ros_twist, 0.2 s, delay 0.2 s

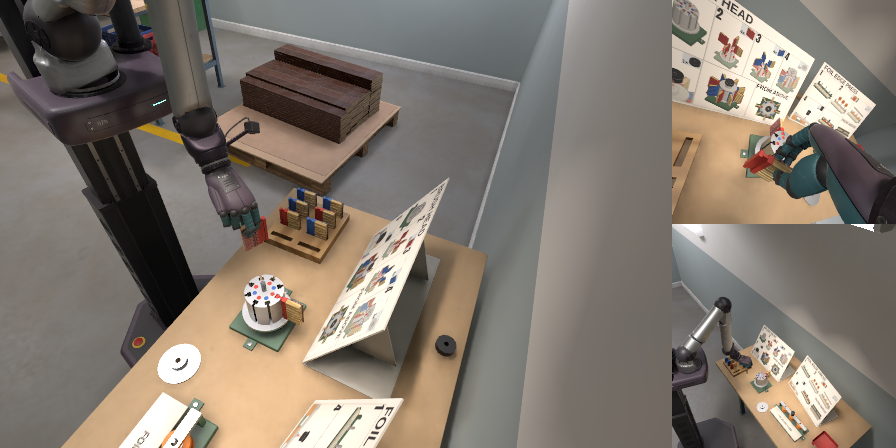R 420 84 1050, 1 1 -100, 99 -17 1, 7, tips 15 36 124, 25 57 126, 7 58 125, -10 43 56, -22 42 51. Base. Camera 925 -215 1625, -46 54 -71, 74 67 3

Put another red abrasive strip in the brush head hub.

twist: {linear: {x: 0.024, y: -0.073, z: 0.004}, angular: {x: -0.04, y: 0.00, z: -1.09}}
gripper: {position: 0.000}
thumb: {thumb_x: 0.000, thumb_y: 0.000, thumb_z: 0.000}
index: {index_x: 0.000, index_y: 0.000, index_z: 0.000}
middle: {middle_x: 0.000, middle_y: 0.000, middle_z: 0.000}
ring: {ring_x: 0.000, ring_y: 0.000, ring_z: 0.000}
little: {little_x: 0.000, little_y: 0.000, little_z: 0.000}
cmd_vel: {linear: {x: 0.000, y: 0.000}, angular: {z: 0.00}}
